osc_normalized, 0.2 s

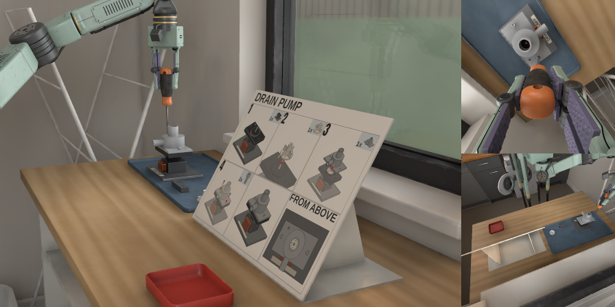R 775 86 246, 0 0 -100, -65 76 0, 31. Base. Camera -21 -1272 403, 58 78 -22, 80 -60 0

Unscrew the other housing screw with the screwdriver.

[0.011, 0.001, 0.000, 0.001, -0.002, 0.668, 1.00, 0.000, 0.000, 0.000]
